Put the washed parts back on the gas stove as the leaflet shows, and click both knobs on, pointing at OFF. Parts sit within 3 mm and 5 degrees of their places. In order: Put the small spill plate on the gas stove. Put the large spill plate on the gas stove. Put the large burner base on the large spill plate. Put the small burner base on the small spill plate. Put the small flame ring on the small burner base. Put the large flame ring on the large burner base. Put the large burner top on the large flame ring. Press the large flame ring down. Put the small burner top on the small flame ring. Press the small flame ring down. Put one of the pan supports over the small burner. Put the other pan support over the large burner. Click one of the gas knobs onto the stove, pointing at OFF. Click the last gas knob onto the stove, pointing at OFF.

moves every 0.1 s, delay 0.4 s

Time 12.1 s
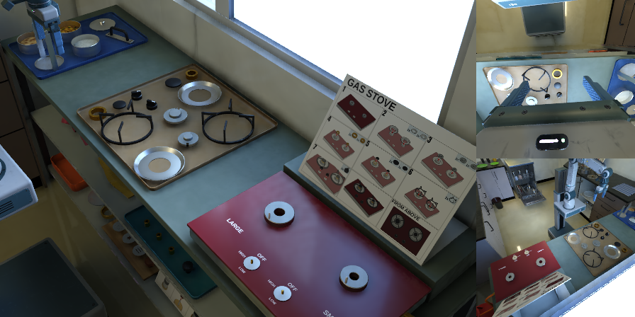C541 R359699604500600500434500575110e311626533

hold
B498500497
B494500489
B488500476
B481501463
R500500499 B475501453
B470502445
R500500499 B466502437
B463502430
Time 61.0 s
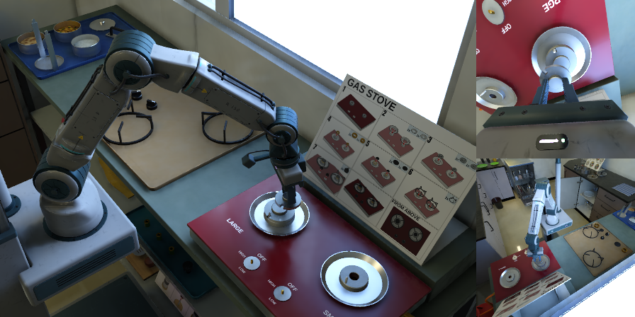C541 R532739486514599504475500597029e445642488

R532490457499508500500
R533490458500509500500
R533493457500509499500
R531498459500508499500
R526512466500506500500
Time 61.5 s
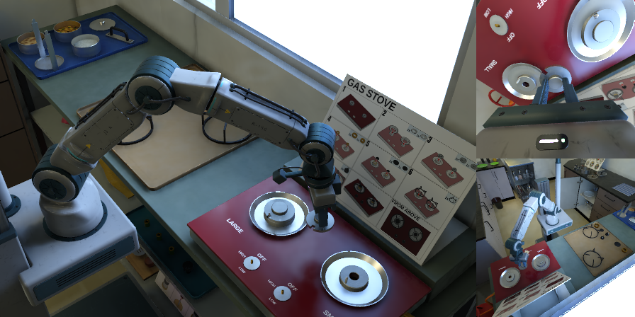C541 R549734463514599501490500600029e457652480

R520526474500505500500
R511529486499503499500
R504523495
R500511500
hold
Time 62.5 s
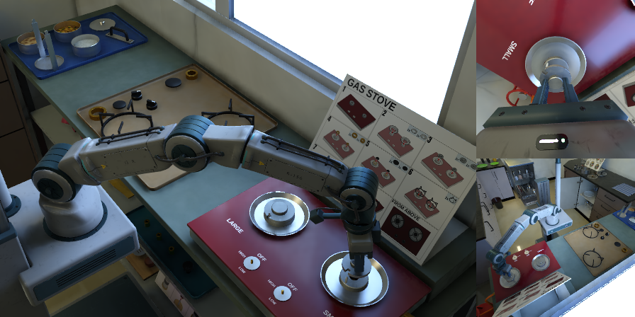C541 R566744440514599499506500600029e475680467

R500509500500499500500
R501510501
R500510501
R500510500
R500509500
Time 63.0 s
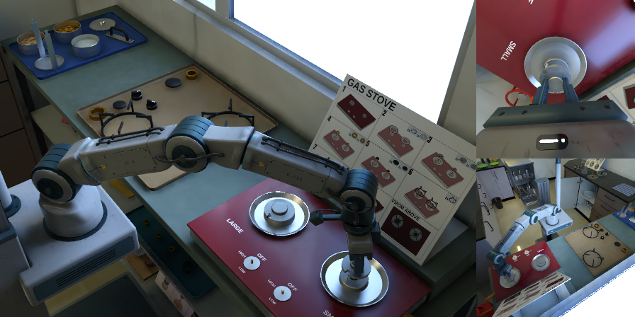C541 R566745440514599499505500600029e475680467

R500509500
R500508500
R499506500
R499504500
hold
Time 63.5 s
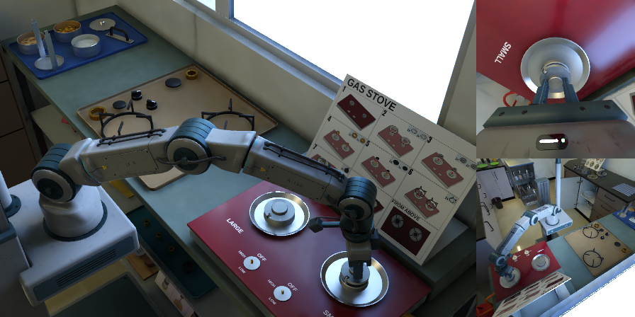C541 R567751440514599499505500600029e476681467

hold
R500500500500499500513
hold
R500500500500500500500
hold
hold
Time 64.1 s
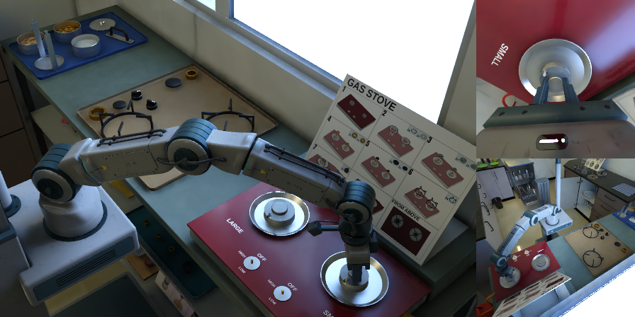C541 R566753440514599499505500600029e476682467

hold
R499488502
R497477507500499500500
R490475522500497499500
R483483537500494498500
R478492547500493498500
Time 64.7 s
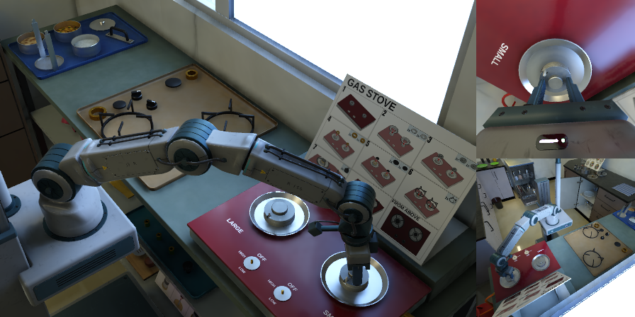C541 R566753440514599499504500600042e476682467

R476499551500492498503
R476503551500492498500
R476503551500492498500
R476503551501492499500
R476503551501492499500
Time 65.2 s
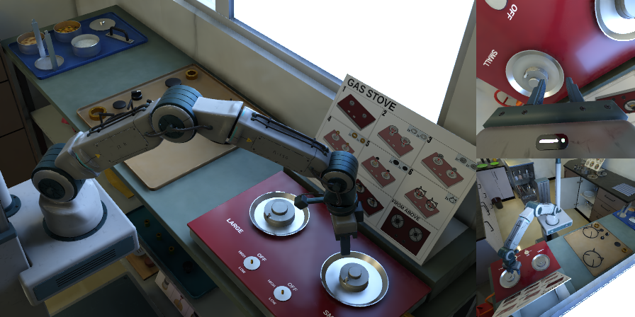C541 R559745457517599501496500600042e468666475

R476503551501492498500
R476503551501492498500
R476503551501492498500
R476504551500493498503
R476503551500493498500
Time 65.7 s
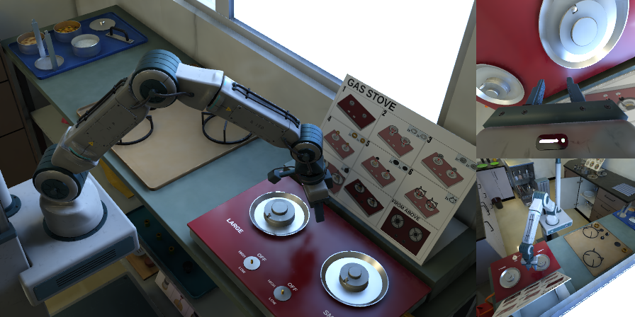C541 R546746484520598504481500598045e457652486

R476503552501492498500
R476504551501492499500
R476504551501492499500
R476503552501492498500
R476503551501492498503
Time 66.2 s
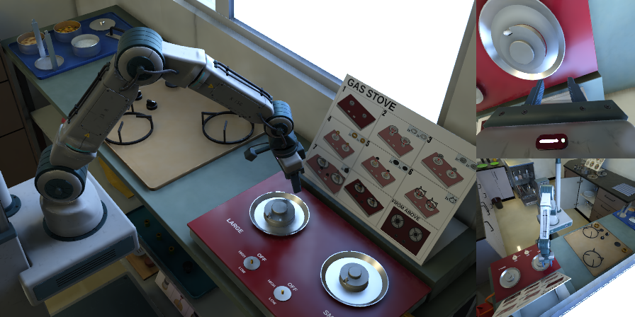C541 R534748511524597507467501595048e448644496

R476503551501492498500
R476504552502492498500
R475504552502492498500
R476503551501492499500
R476503551501492499500
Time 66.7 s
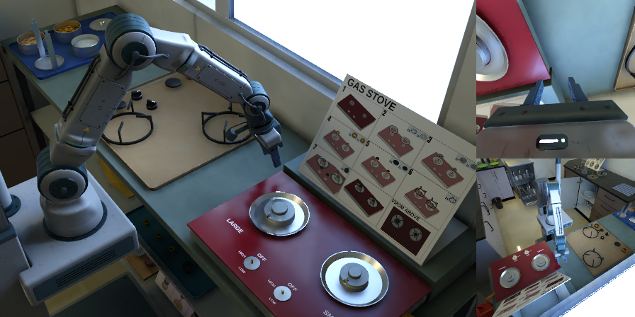C541 R521750538525596512454501589051e442641505

R476504551502492498500
R476504551502492498500
R476503552502492498503
R476503552501492498500
R476504551501492499500
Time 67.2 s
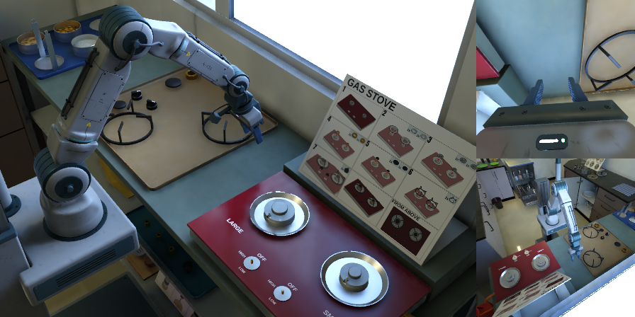C541 R508752566526595519441500581051e437642516

R476504551502492499500
R476504551502492498500
R475503551502492498500
R476503552502492499503
R476504552502493499500
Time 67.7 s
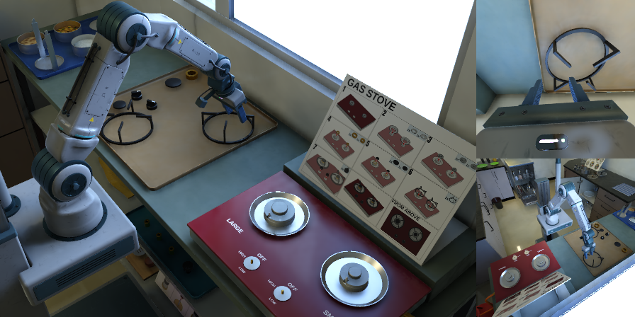C541 R496754594525594525430500572054e434645528

R476504551502492499500
R475504552502492498500
R476503551503492498500
R475504551502492499500
R476503551502492499500
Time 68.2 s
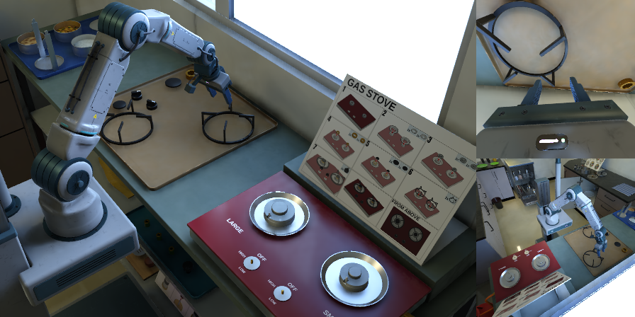C541 R483756621524592531421500561057e431651542

R476504552502492499500
R476504552503492499503
R476504551503492499500
R476503551503492499500
R476503550502492499500
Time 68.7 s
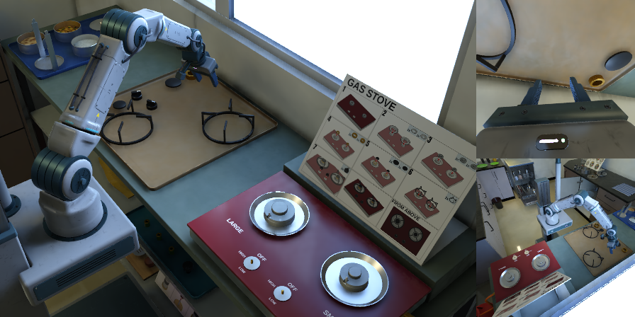C541 R471758649521590537413500549057e427662555

R478505546502493499500
R485510533502495499500
R492513518
R498509507501499500500
hold
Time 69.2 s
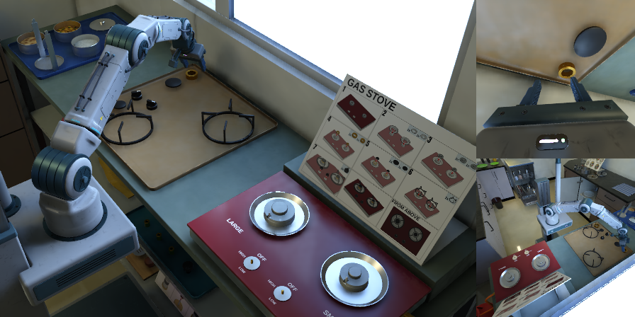C541 R458760676516589543406500535060e424679569

hold
hold
hold
hold
R500506500
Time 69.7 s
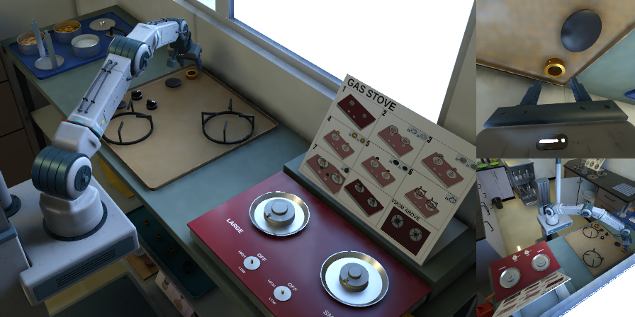C541 R455764683515588545405500532060e422691575

R500512500
R500515500
R500514500
R499512500
R500509500
R500505500
R500503500
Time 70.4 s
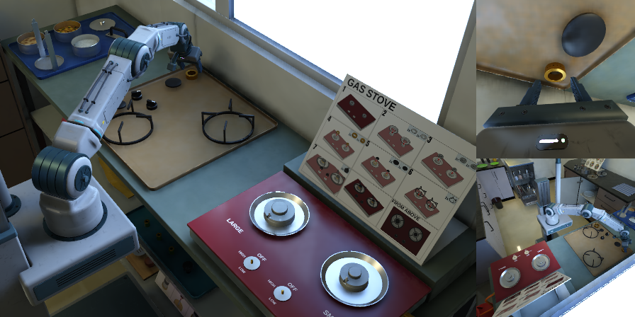C541 R455768683515588545405500532060e423693576

hold
R500500500
R500499499500500500475
hold
hold
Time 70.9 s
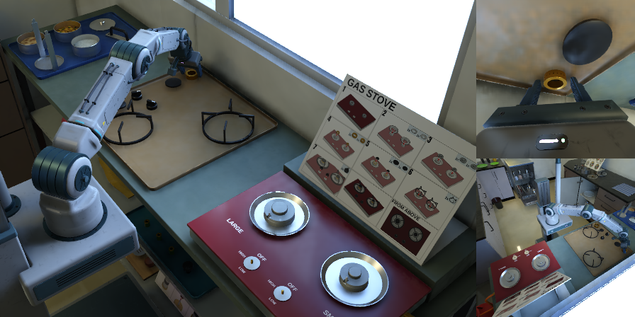C541 R455773683515588545405500532060e423695576

hold
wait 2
R501487499
R503475495
R508465483501501500500
R514466470500502500500
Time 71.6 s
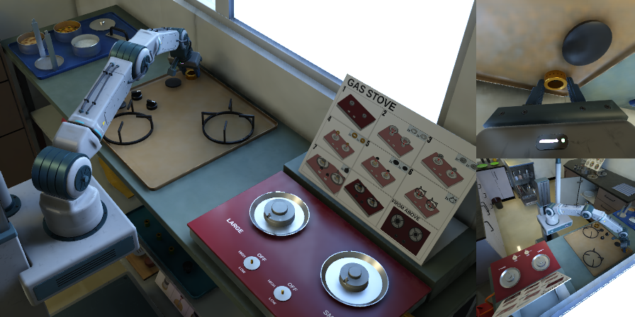C541 R454773683515588545405500532045e423695576

R520474458500502500500
R523487452500502500500
R525494449500503501500
R524495448499503501500
R524495448499503500500
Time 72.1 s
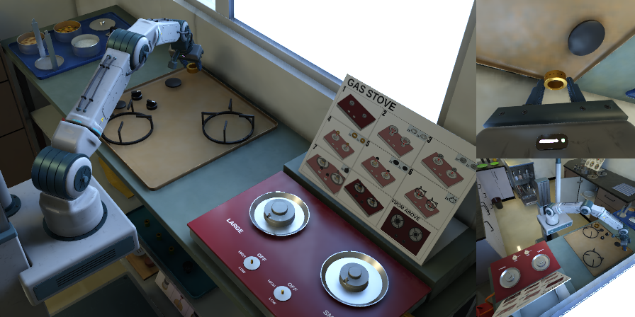C541 R458761677516588545406500533045e424681570

R524496448500502500500
R525496448500503500500
R525495448
R524495449499502500500
R524495449500503500500
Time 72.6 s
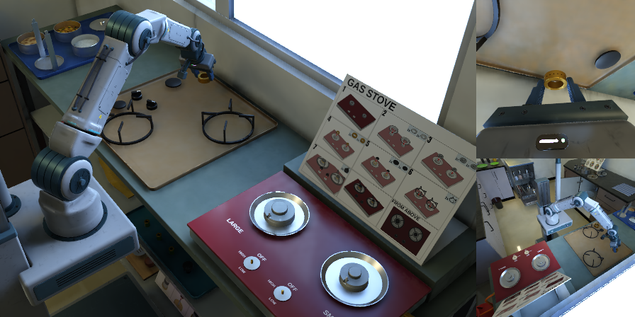C541 R470756650518588544407500538045e430662553

R524496448500503500500
R524495448500503500500
R525495448500503501500
R525495449500503501500
R525496448500502500500
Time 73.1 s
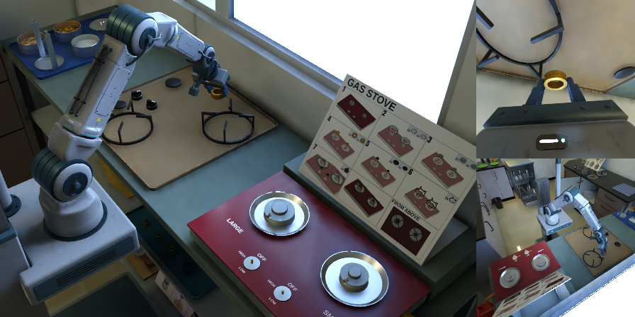C541 R484754619521587544410500543045e438649532

R524496448500502500500
R524496448500503500500
R525495449500503500500
R525495449500503500500
R525496448500503500500
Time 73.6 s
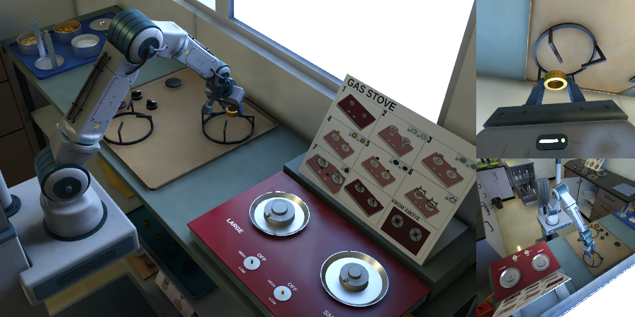C541 R496752594522588543411500546045e442645516

R524496448500503500500
R524496448
R524496448500502500500
R525495448500503500500
R525495449500503500500e502505467
